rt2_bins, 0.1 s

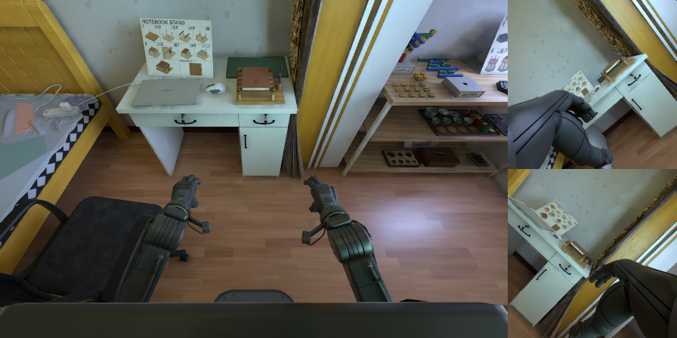R 409 -169 916, 48 5 -87, 87 9 48, 65, tips 13 0 105, 20 78 105, 6 78 105, -9 34 56, -18 33 50. L 428 179 897, 44 0 -90, -90 0 -44, 52, tips 13 -7 105, 17 -72 105, 3 -72 105, -11 -72 102, -23 -74 92. Base. Head 0 54. Camera 122 0 1454, 58 0 -81, 0 -100 0

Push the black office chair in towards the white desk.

0 128 128 128 128 128 128 50 128 128 128 128 128 128 128 128 128 128 128 128 128 128 128 128 128 128 128 128 128 90 128 128 128 128 128 128 128 128 128 128 128 128 128 128 128 112 131 128 128 128
